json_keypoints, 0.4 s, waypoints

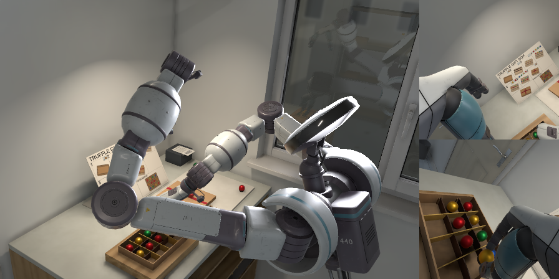R 634 96 970, 10 -7 -99, 71 71 2, 13, tips 22 35 154, 23 82 155, 9 55 84. L 620 191 1435, 0 0 -100, -100 0 0, 119, tips 21 14 152, 30 -130 154, 6 -130 154. Base. Camera -295 1077 1971, 55 -72 -42, -77 -63 7
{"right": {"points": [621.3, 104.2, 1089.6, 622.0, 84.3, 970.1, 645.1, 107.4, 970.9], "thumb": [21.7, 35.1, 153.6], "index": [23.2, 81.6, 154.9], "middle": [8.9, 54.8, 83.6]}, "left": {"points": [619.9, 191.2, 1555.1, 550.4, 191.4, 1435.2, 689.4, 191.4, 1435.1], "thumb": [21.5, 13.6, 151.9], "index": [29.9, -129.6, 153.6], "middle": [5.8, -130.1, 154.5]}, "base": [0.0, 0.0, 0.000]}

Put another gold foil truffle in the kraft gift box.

{"right": {"points": [621.6, 101.9, 1061.7, 627.6, 87.3, 942.3, 641.8, 101.5, 942.9], "thumb": [22.2, 40.0, 152.5], "index": [23.1, 77.4, 154.2]}, "left": {"points": [620.3, 191.5, 1554.9, 550.6, 191.7, 1435.0, 689.6, 191.6, 1434.8]}}
